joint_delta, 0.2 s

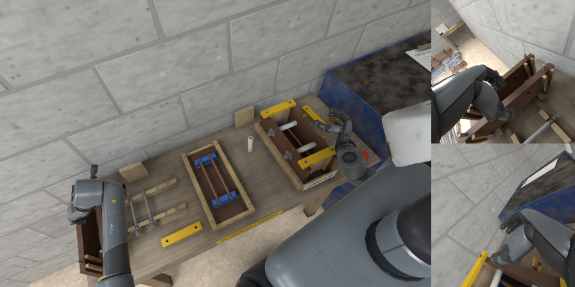R joints -39 32 -7 107 -78 -41 -160, 423 -435 193, 98 3 -21, 3 -100 -1, 61, tips 17 8 124, 27 85 125, 6 86 124, -13 40 66. L joints 19 45 -20 84 17 -80 92, 612 460 158, 12 -14 -98, -33 -94 9, 57, tips 17 -10 124, 27 -83 125, 6 -84 125, -16 -84 121. Torso joints 824. Base. Camera 99 185 931, 52 -23 -82, -53 -84 -10

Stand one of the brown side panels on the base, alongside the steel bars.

R501500500499500500500500t500500500i500500500r500500500 L484485487500427499579501t500500500i500500500m500500500r500500500 B500500500
